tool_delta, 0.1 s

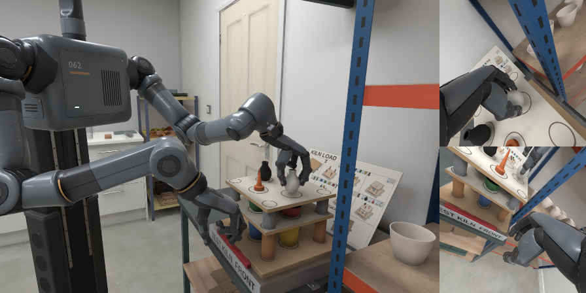R -2 324 520, 0 100 0, 97 0 25, 38, tips 17 20 124, 26 74 124, 6 74 125, -13 41 67. L 201 239 665, 0 100 -1, -97 0 -25, 35, tips 16 -20 123, 26 -71 124, 6 -72 125, -14 -43 56. Base. Camera 498, 0 21 98, 100 0 0

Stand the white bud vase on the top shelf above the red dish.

R500500500500500500501t500500500i500500500m500500500r500500500 L500499505500500500485t501491498i500504499m500506498r500500500 B500500500
